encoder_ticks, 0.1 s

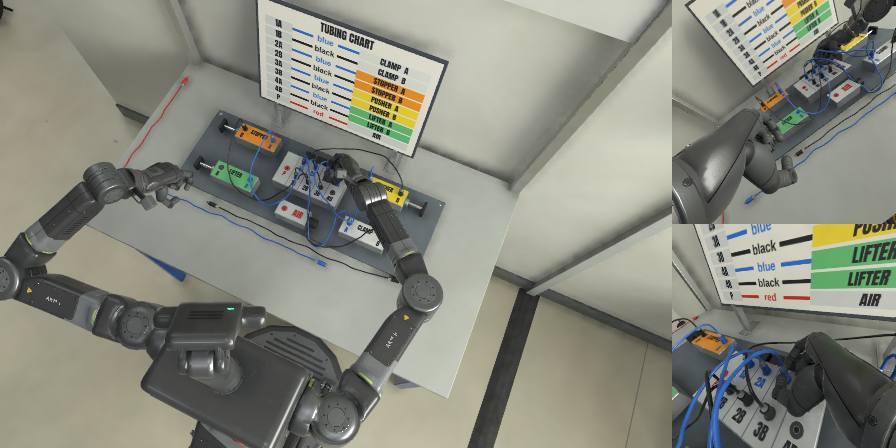R joints 86 16 -92 64 94 -25 48, 645 87 886, -12 72 -68, 99 17 0, 1, tips 20 35 106, 18 57 107, 7 45 63, -10 43 55, -22 42 51. L joints 102 99 -73 126 99 -71 24, 358 361 1025, -3 -18 -98, -99 17 0, 13, tips 18 -27 107, 18 -66 108, 7 -43 74, -10 -40 66, -22 -40 59. Torso joints 233. Base. Camera 79 -202 2094, 33 15 -93, 42 -91 0
3024,2231,998,2775,3123,1769,2597,1,20,35,106,18,57,107,7,45,63,-10,43,55,-22,42,51,3211,3171,1216,3487,3175,1236,2316,13,18,-27,107,18,-66,108,7,-43,74,-10,-40,66,-22,-40,59,233,0,0,2048

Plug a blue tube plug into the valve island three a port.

3033,2234,970,2789,3079,1782,2635,0,20,54,95,22,39,95,7,45,63,-10,43,56,-21,42,51,3211,3170,1216,3487,3175,1235,2317,13,18,-28,107,18,-66,108,7,-44,73,-10,-40,66,-22,-40,59,233,0,0,2048
